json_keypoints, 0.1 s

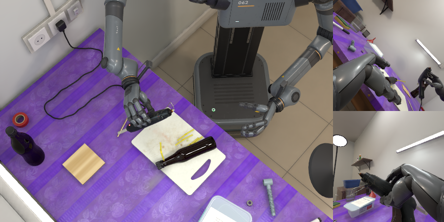R 509 -417 243, 73 55 -40, 64 -35 68, 42, tips 18 16 124, 26 75 125, 6 75 125, -15 75 121. L 461 -65 108, 0 -100 3, -100 0 -8, 91, tips 17 8 124, 28 -98 126, 6 -102 125, -18 -102 121. Camera 1124 -324 1641, -42 -2 -91, 2 100 -3
{"right": {"points": [421.2, -483.1, 291.6, 488.6, -405.6, 222.1, 528.8, -427.6, 264.6], "thumb": [17.7, 15.9, 123.7], "index": [26.1, 74.9, 124.8], "middle": [5.6, 74.8, 124.6], "ring": [-15.1, 75.0, 120.5]}, "left": {"points": [461.9, 54.5, 105.1, 406.0, -65.4, 103.8, 516.9, -65.6, 112.8], "thumb": [17.1, 7.6, 123.5], "index": [28.2, -98.1, 126.0], "middle": [5.6, -102.1, 124.5], "ring": [-17.6, -102.2, 121.0]}}

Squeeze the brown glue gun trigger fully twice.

{"right": {"points": [423.7, -482.8, 295.9, 494.2, -398.6, 242.1, 522.7, -413.4, 277.3], "thumb": [21.3, 51.7, 112.7], "index": [24.2, 55.0, 120.1], "middle": [5.6, 64.7, 122.0], "ring": [-15.2, 71.7, 120.2]}, "left": {"points": [493.2, 12.0, 127.6, 429.9, -102.8, 130.6, 535.2, -112.1, 134.2], "thumb": [17.1, 5.6, 123.5], "index": [28.2, -100.1, 125.0], "middle": [5.6, -100.1, 124.5], "ring": [-17.6, -100.0, 121.1]}}
